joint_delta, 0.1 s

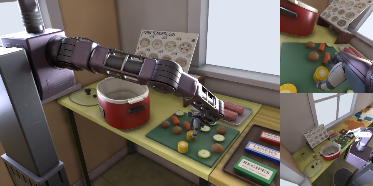R joints 54 76 -101 59 165 -50 -87, 370 -462 49, -14 24 -96, 86 50 1, 34, tips 13 7 105, 13 71 106, 5 37 63, -8 34 56, -18 33 50. Torso joints 801. Base. Camera -389 -758 628, 73 54 -43, 56 -82 -8

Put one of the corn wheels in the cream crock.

R447480549470500494488501t500500500i500500500m500500500r500500500l500500499
